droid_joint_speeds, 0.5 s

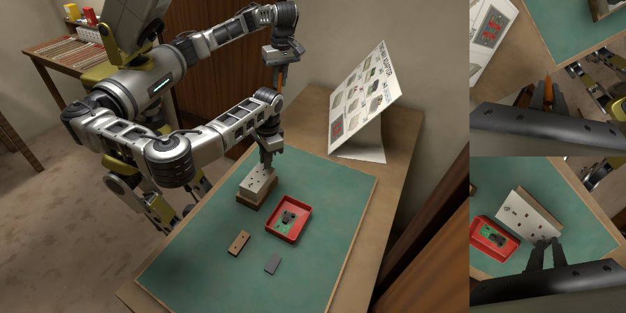R joints 94 15 -93 89 -86 88 -152, 442 -6 105, 0 0 -100, -72 70 0, 17. L joints 108 55 -84 108 106 -106 4, 400 240 236, 0 1 -100, -79 -62 -1, 15. Torso joints 367. Base. Camera 618 -555 668, -33 65 -68, 91 41 -5

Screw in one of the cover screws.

[-0.01, 0.00, 0.00, 0.00, -0.01, -0.01, 0.00, 1.00, 0.00, 0.00, 0.00, 0.00, 0.00, 0.00, 0.00, 1.00, 0.000, 0.000, 0.000, 0.000]
